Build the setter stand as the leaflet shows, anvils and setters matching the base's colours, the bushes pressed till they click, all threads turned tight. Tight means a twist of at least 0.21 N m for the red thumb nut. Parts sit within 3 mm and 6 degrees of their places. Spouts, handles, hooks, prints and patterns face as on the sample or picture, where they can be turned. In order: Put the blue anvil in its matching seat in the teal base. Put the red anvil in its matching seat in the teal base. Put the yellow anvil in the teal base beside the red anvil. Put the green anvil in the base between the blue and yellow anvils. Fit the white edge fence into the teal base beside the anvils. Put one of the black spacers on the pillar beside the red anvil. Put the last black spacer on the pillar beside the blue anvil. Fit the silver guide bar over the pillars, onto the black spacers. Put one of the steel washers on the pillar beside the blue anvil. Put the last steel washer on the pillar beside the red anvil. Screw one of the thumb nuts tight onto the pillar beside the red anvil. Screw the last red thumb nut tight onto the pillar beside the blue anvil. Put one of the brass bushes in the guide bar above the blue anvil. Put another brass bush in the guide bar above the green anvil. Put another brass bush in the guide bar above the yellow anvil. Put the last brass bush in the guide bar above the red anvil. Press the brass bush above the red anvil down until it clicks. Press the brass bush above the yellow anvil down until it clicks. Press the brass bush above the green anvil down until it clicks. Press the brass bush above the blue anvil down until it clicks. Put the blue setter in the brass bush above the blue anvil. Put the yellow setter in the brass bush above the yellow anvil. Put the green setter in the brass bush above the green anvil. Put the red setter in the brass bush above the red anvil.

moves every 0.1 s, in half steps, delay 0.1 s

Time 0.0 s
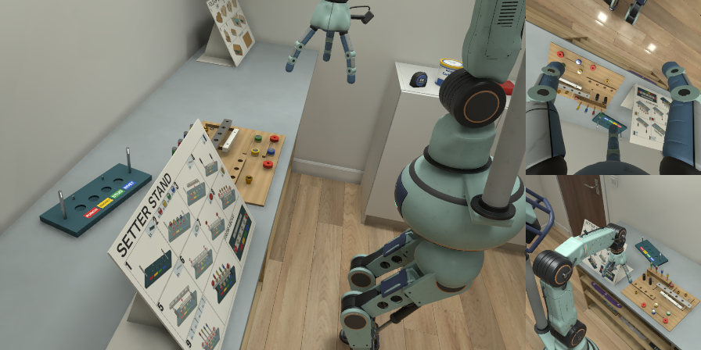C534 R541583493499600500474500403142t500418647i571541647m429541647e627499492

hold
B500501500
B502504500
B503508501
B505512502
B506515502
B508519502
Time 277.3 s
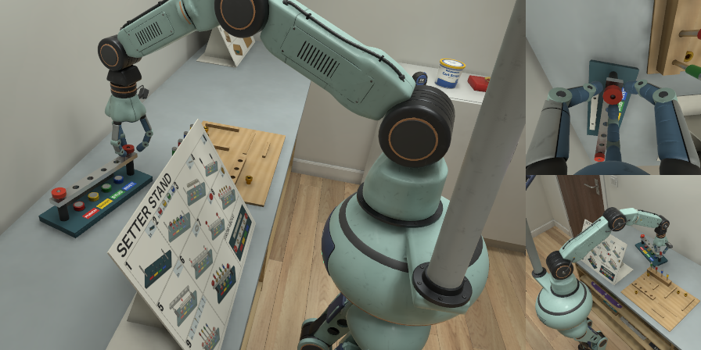C534 R426647490499600501568502427036t500474646i523513646m477513647e497545456

hold
hold
hold
Rt500504500i496498500m504498500
hold
R500500500500504500500t500504500m504498500
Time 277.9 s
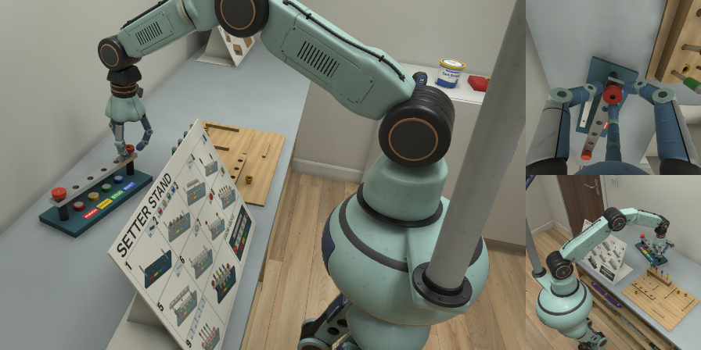C534 R426647490499600501579502439033t500476646i521512646m479512647e497545456

R500500500500510500500t500504500i496498500m504497500
R500500500500526500500t500504500m501500500
R500500500500548500500t500499500i496498500
R500500500500572500500t500503498i497498498m505497497
R500500500500592500500t500507497i493496496m510494495
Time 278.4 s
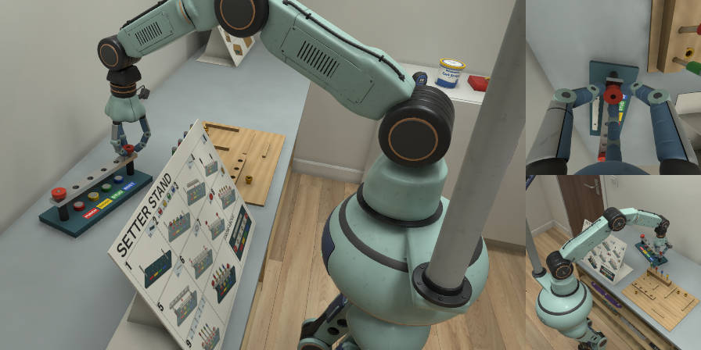C534 R425647490499600501559502419027t500478647i518510647m481512647e497545456

R500500500500598500500t500509497i491496496m511493495
R500498500500600500500t500508497i490497496m511491495
R500498500500600500500t500508497i488497495
R500500500500602500500m511490494
R500498500499602503500
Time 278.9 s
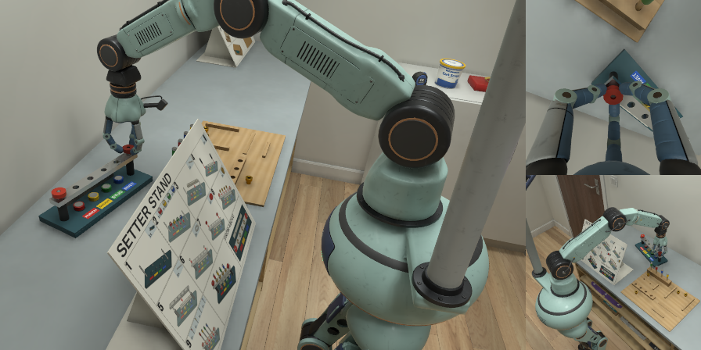C534 R426647490499600501469501405023t500481646i517508646m483511646e496545456

R500498500499602503500
R501500502500602500500
R499500503500600500500
R499498503500602500500
R501498502500602500500i487498495m511490494
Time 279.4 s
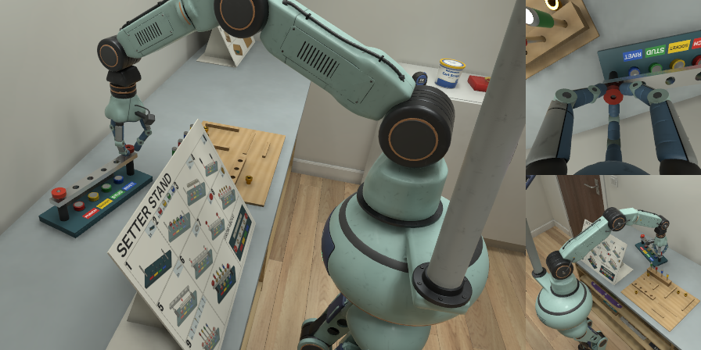C534 R425647490499600501407499462023t500481646i517509646m483511646e497545456

R501500502500600500500
R501498502499602503500
R501498502499600503500
R502500504500602500500
R502500504500602500500
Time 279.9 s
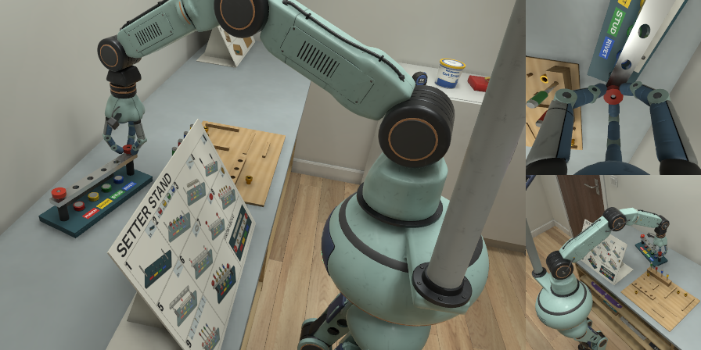C534 R425647490499600501422498562023t500481646i517509646m483511646e497545456

R501498502500602500500
R503498501500602500500
R503500503500600500500
R503500503500600500500
R503498501501602502500i487498494m510489494
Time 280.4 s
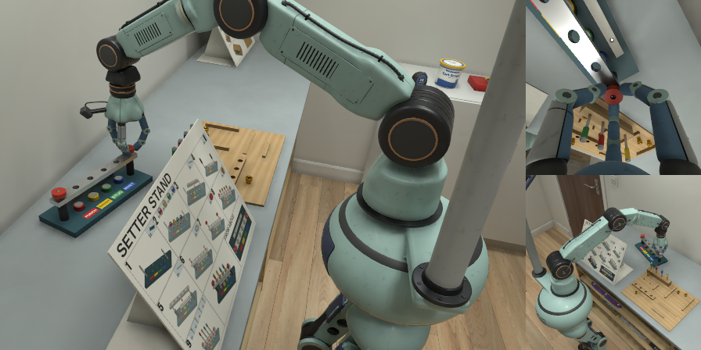C534 R425647490499600501507499600023t500480646i517509646m483511646e496546456

R503498501501602502500
R503500501500600500500
R503500501498602501500
R504498498500602500500
R504498498500602500500
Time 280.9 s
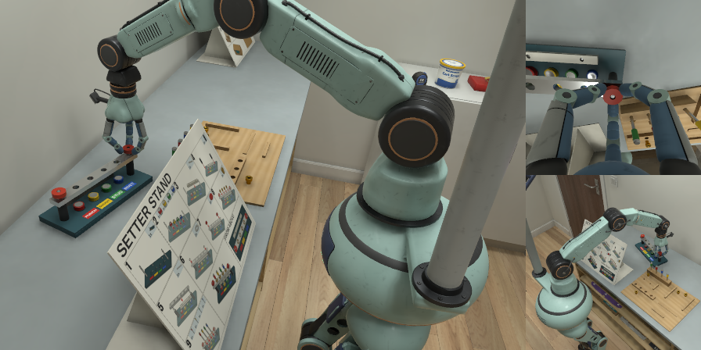C534 R425647490499600501586501551023t500480646i516509646m482510646e496545456

R502498499500598500500
R502498499500586500500
R501498497500568500500t500509496i488499495m512491494
R501498497500540500500
hold
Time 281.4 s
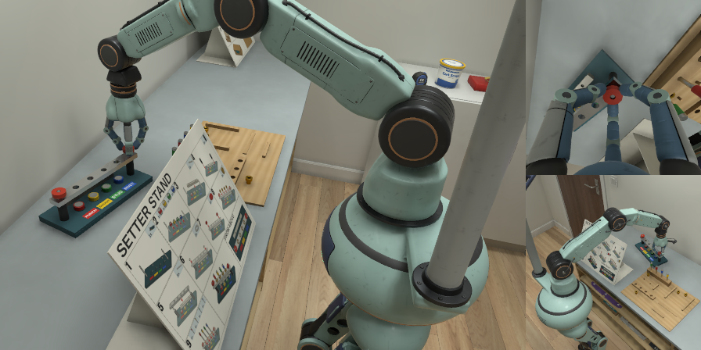C534 R425647490499600501597501476023t500480646i516509646m482510647e497545456

hold
Rt500507497i491499496m509493495
Rt500502499i497500499m503498499
R499498498500496500500t500499500i501501500m499500500
R500498500500490500500t500497500i503502500m497501500
R500500500500472500500t500495500i504502500m496502500
R500500500500452500500
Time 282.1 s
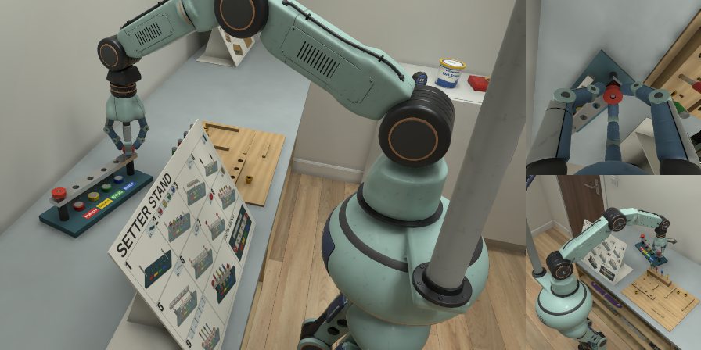C534 R425647490499600501597501476027t500478646i518510646m480511647e497545456

R500500500500428500500t500498500m497502500
R500500500500408500500t500499500i502501500m499501500
R500500500502400499500
R500500500502400499500i502501501
R500500500500398500500
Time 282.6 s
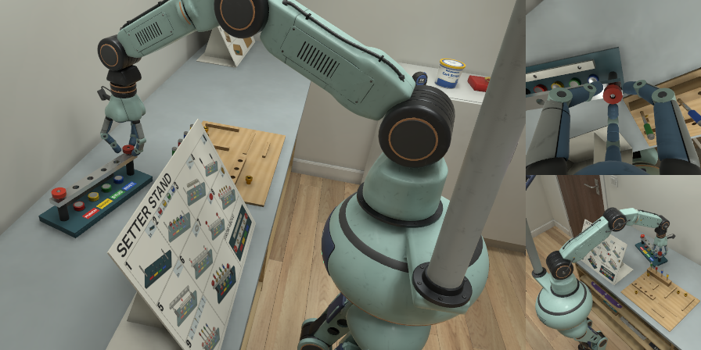C534 R425647490499600501589501546035t500474646i522512646m477513647e497545456

R500500500499398498500
R500500500499400498500
R500500500500400500500
R500500500500400500500
R500500500500398500500
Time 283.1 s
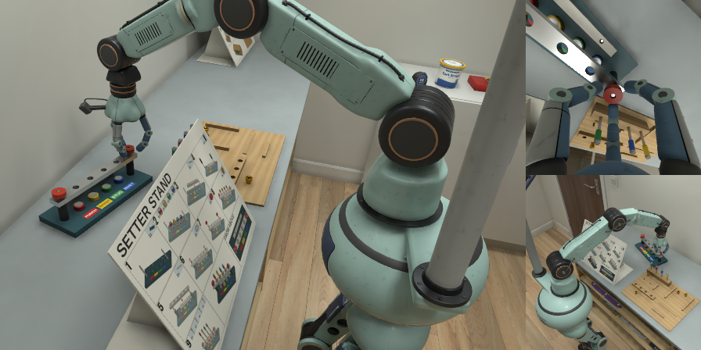C534 R425647490499600501513499599037t500474646i523513647m477513647e497545456

R500500500500398500500
R500500500500398500500
R500500500502400499500
R500500500502398499500
R500500500499400498500
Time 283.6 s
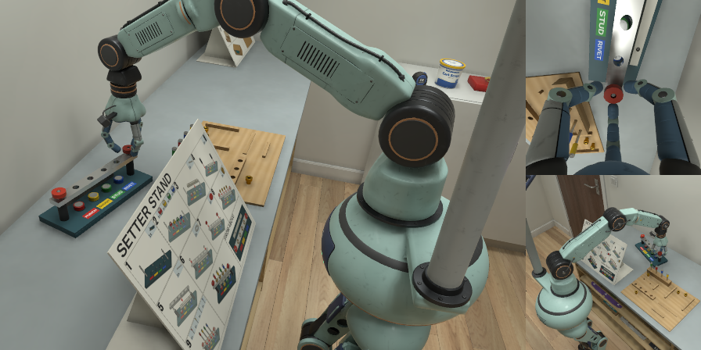C534 R425647490499600501426498567037t500474646i523513647m477513647e497545456

R500500500499398498500
R500500500500398500500
R500500500500398500500
R500500500502398499500
R500500500502400499500
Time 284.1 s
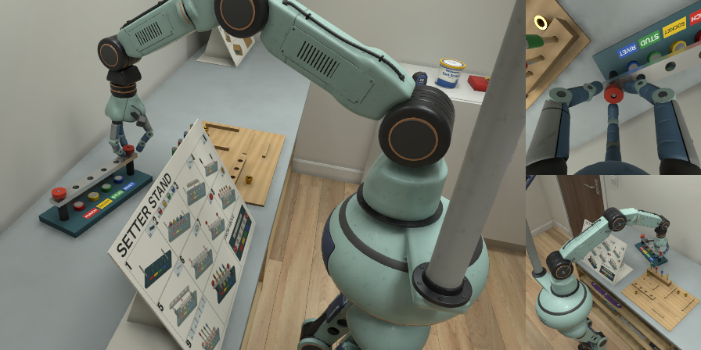C534 R425647490499600501403499477037t500474646i523513647m477513647e497545456

R500500500500400500500
R500500500500398500500
R500500500500398500500
R500500500502398499500
R500500500502400499500
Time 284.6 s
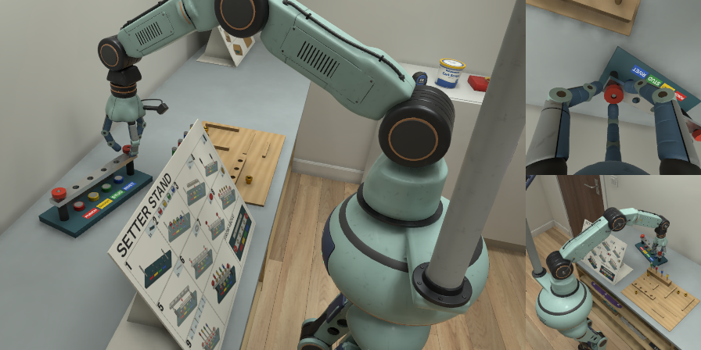C534 R425647490498600501464500407037t500474646i523513647m477513647e497545456

R500500500499400498500
R500500500499398498500
R500500500500402500500
R500500500500414500500
R500500500500432500500
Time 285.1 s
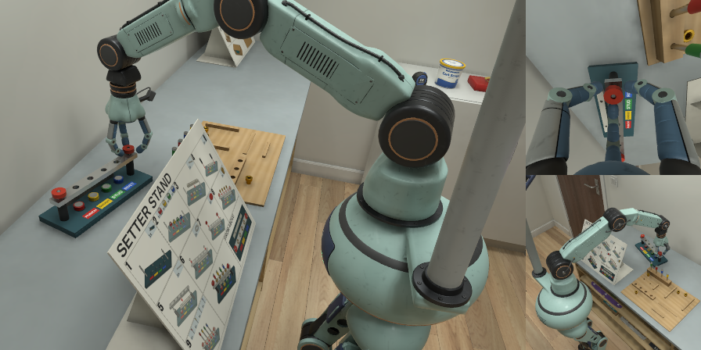C534 R425647490499600501555501417037t500474646i523513647m477513647e496546456

R500500500500462500500
R500500500500486500500
hold
hold
Rt500504500i495497500m505497500
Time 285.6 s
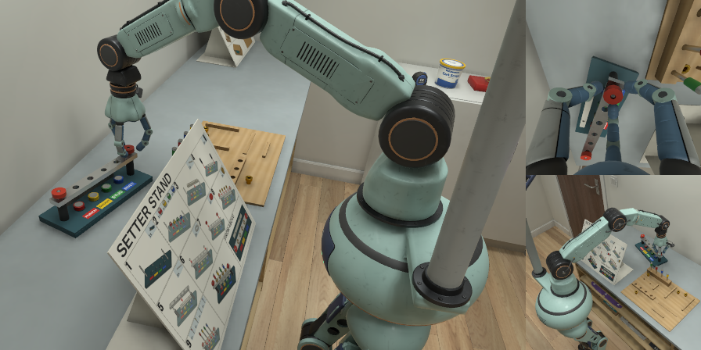C534 R425647490499600500579501439037t500474646i523513647m477513647e496546456

R500500500501502502500
R500500500501504502500t500504501i495497500m505497500
R500500500500510500500t500504500i495498499m501500499
R500500500500528500500t500505500i496498500m501500499
R500500500500548500500t500503499i495498498m506497498
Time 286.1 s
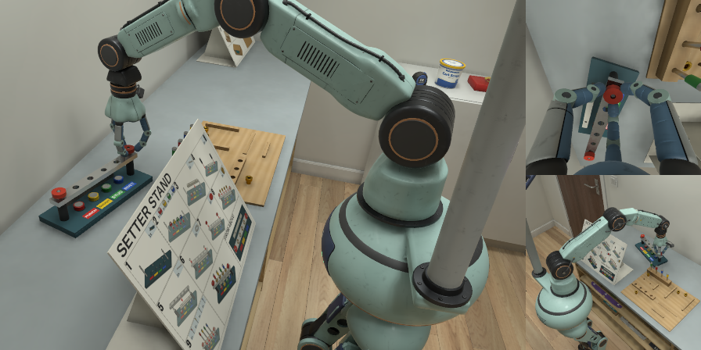C534 R425647490499600501575502434027t500479647i518510647m481511647e497545456

R500500500500570500500t500505497i491496496m511493496
R500500500500590500500t500506497i490495495
R501500502500600500500t500506497i490495495m510493495
R501500502500602500500t500507497i489495495m511493495
R501500502500600500500t500508496i488494494m512492494
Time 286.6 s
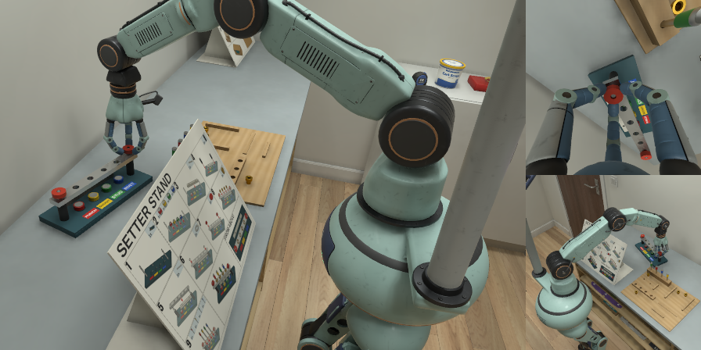C534 R425647490499600501517501401024t500480646i517509647m482510647e496545456

R501500502500600500500i487494493m513492493
R501500502500602500500
R500498500500602500500
R500498500501602502500
R501498502501602502500
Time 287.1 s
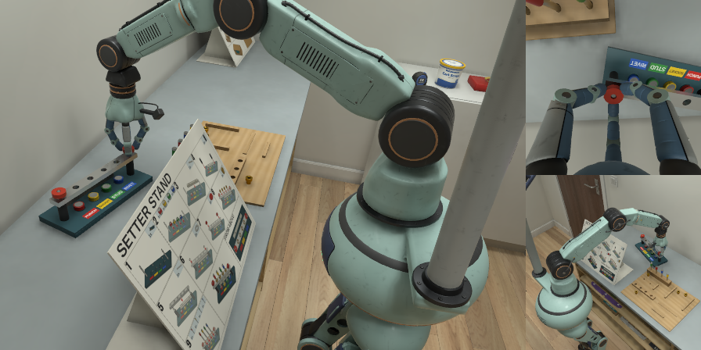C534 R425648490499600501422500437024t500480646i518509646m483510646e496546456

R501498502498602501500
R501498502498602501500
R500498500500602500500
R500498500500600500500i486495494m511492495
R500498500501602502500
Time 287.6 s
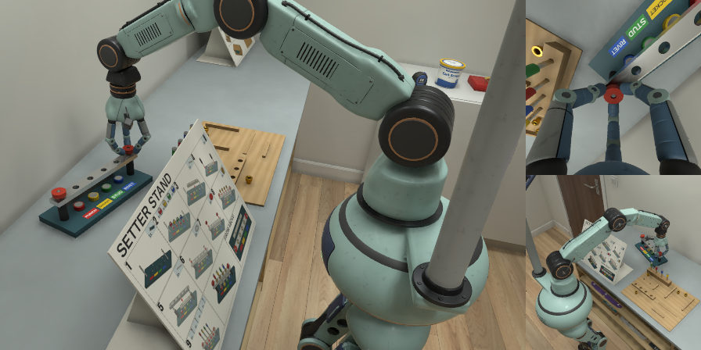C534 R425648490499600501404499529024t500480646i518509646m483510646e496546456

R500498500501600502500
R500498500500602500500
R500500500498600501500
R500500500499602503500
R500498500500602500500
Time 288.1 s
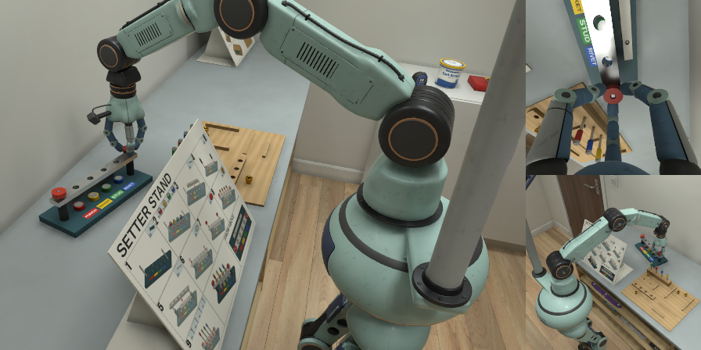C534 R425648490499600501469499595024t500480646i517509646m483509647e496546456

R500498500500602500500
R500500500500602500500
R500498500501600502500
R500498500501600502500
R500500500500600500500
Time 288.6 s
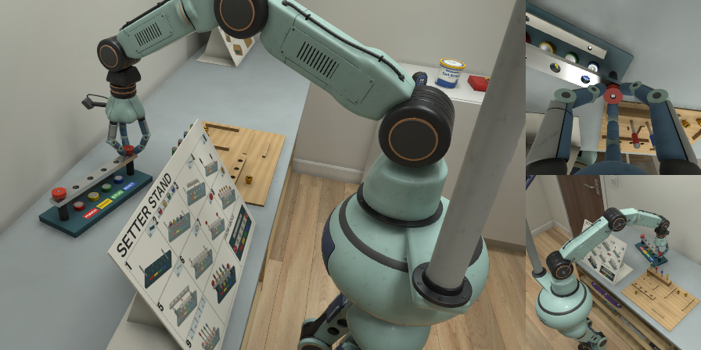C534 R425648490499600501561500579024t500480646i517509646m482509647e496546456

R501500502498602501500
R501498502501602502500
R500498500500598500500
R500500500500584500500
R500500500500568500500
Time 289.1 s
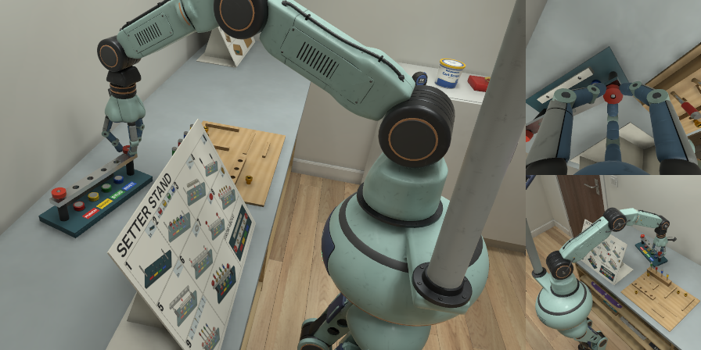C534 R425648490499600501600501497024t500480646i517509646m482509647e496546456

R500498500501540502500m513494494
Rt500505498i490497496m509496496
R501498502500502500500
hold
hold
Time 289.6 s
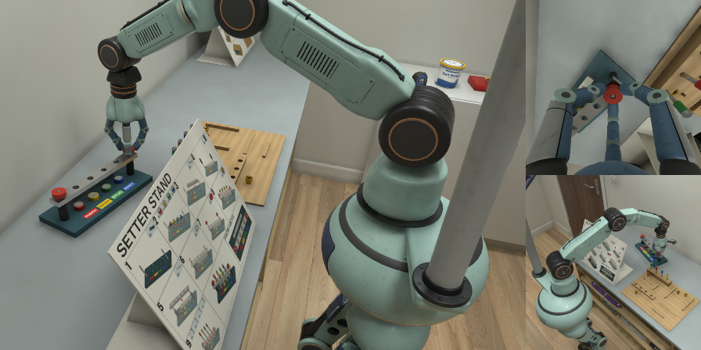C534 R425648490499600501596501473024t500479646i517509646m482510647e496545456

Ri492498497m508496497
R500500500500498500500t500502500i497499499m503499499
R500500500500496500500t500499500i501500500m499501500
R500500500500490500500t500497500i503502500m497502500
R500500500500474500500t500495500i504502500m496502500
R500500500500454500500t500496500
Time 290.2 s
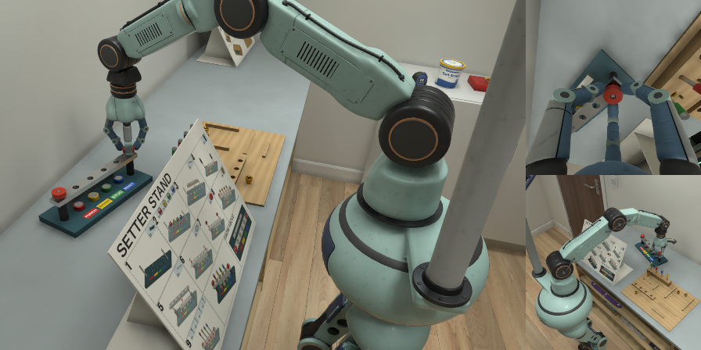C534 R425648490499600501598501479029t500477646i519510647m480511647e496546456

R500500500502428499500t500498500i503502500m497502500
R499500498502410499500m499501500
R499500498500402500500
R500500500500398500500i501501500
R501500502500398500500
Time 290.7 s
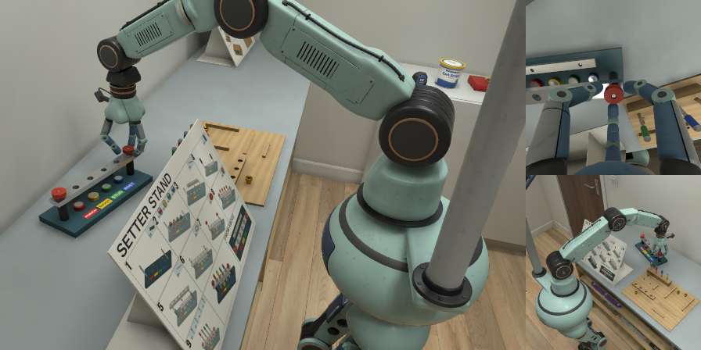C534 R425648490499600501589501545036t500474646i522512647m477513647e496545456

R500500500499400498500t500499500
R500500500499400498500
R500500500500398500500
R500500500500400500500
R500500500500400500500
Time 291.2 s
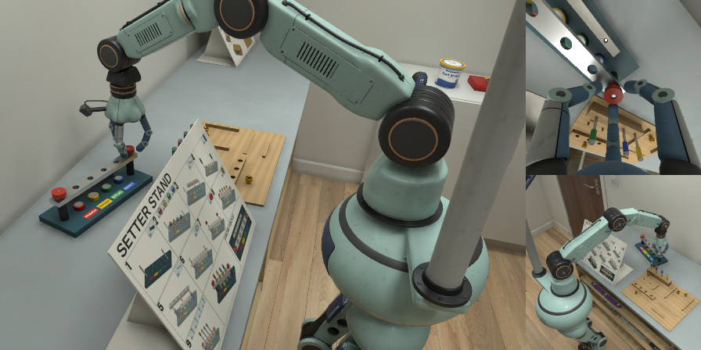C534 R425648490499600501503499600037t500473646i523513647m477513647e496546456

R500500500500400500500
R500498500500398500500
R500500500502398499500
R500500500502398499500
R500500500500398500500
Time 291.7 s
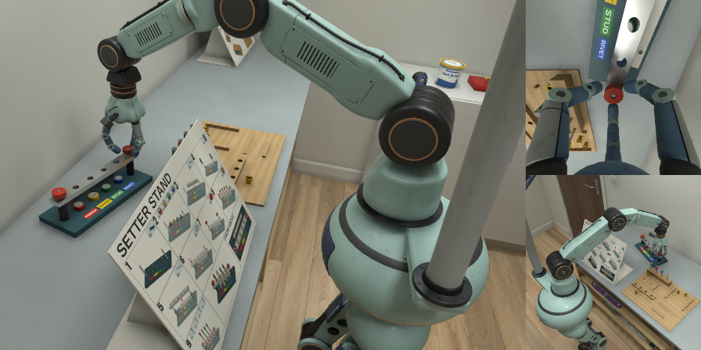C534 R425648490499600501420498560037t500473646i523513647m477513647e496545456

R500500500499400498500
R500500500499398498500
R500500500500398500500
R500500500500400500500
R500500500502400499500
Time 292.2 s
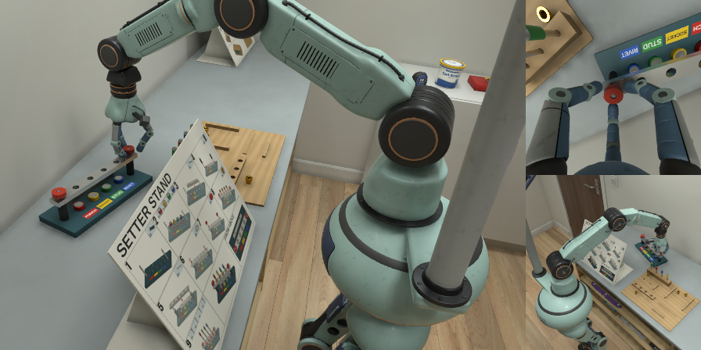C534 R425648490499600501405499468037t500473646i523513647m477513647e496545456

R500500500502398499500
R500500500500398500500
R500500500500398500500
R500500500500398500500
R500500500502398499500
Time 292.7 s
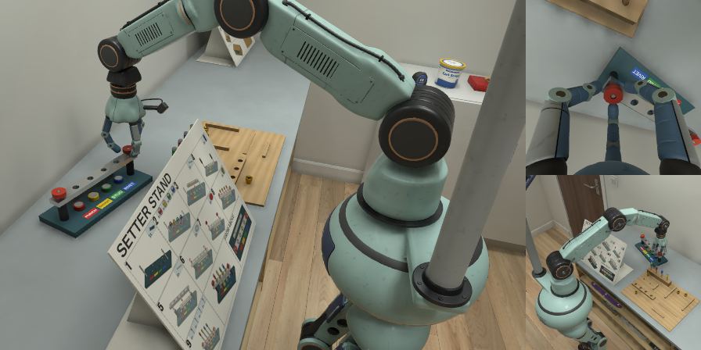C534 R425648490499600501473500404037t500473646i523513647m477513647e496545456

R500500500502400499500
R500500500500400500500
R500500500500400500500
R500500500500414500500
R500500500500434500500
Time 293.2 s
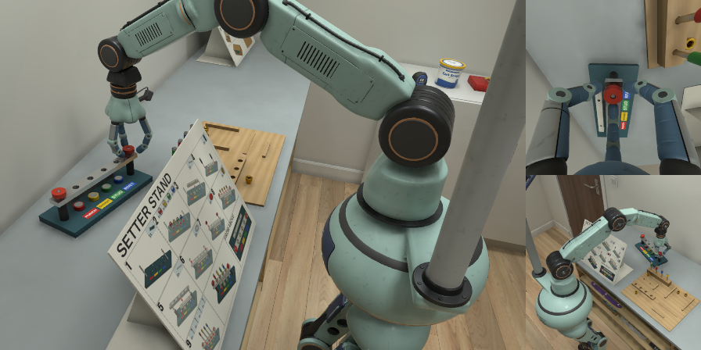C534 R425648490498600501562502421037t500473646i523513647m477513647e497545456

R500500500502462499500
R500500500500488500500
R500500500500498500500
hold
hold
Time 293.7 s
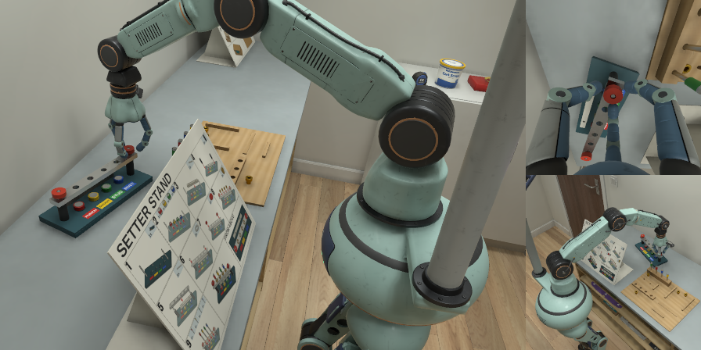C534 R425648490499600501579502439037t500473646i523513647m477513647e496545456

Rt500505500i495497499m506497499
Ri495497499
R500500500500504500500t500505500i495498500
R500500500500510500500t500505500i496498500m504498500
R500500500500526500500t500503500i500501500m501500500
R500500500500548500500t500503499i496498498m505497498
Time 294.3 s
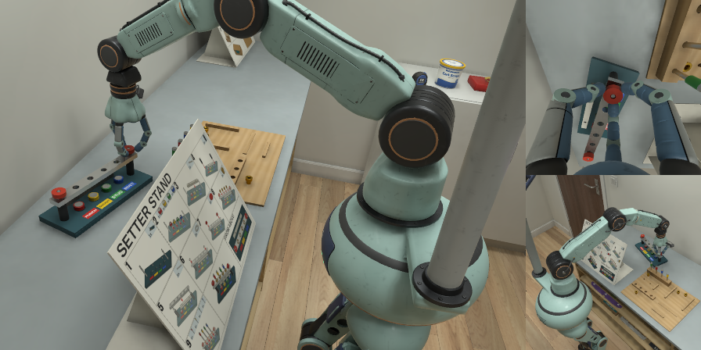C534 R425648490499600501577502436027t500479647i519511647m482511647e496545456

R500500500500572500500t500506497i490495495m509494495
R500500500500590500500i491495496m508493496
R500500500498600501500t500506497m507493496
R500500500498602501500t500507497i491495496m508492495
R501500502500602500500t500508496i490495495m509492494
